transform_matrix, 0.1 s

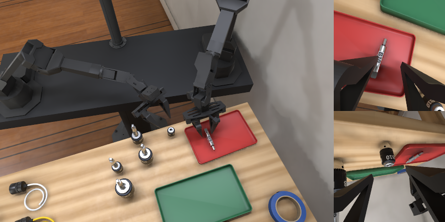R 336 168 81, 66 49 -57, -60 80 0, 54. L 406 317 73, 43 5 -90, 19 -98 3, 38. Camera 737 149 865, -49 4 -87, 15 99 -4
right matrix: -0.456 -0.596 0.661 0.336 -0.336 0.803 0.492 0.168 -0.824 0.002 -0.566 0.081; gripper: 0.054
left matrix: 0.881 0.193 0.432 0.406 0.188 -0.981 0.055 0.317 0.434 0.033 -0.900 0.073; gripper: 0.038

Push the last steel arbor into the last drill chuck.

right matrix: -0.456 -0.596 0.661 0.336 -0.337 0.803 0.492 0.168 -0.824 0.002 -0.567 0.081
left matrix: 0.862 0.152 0.485 0.407 0.133 -0.988 0.074 0.333 0.490 0.001 -0.872 0.070
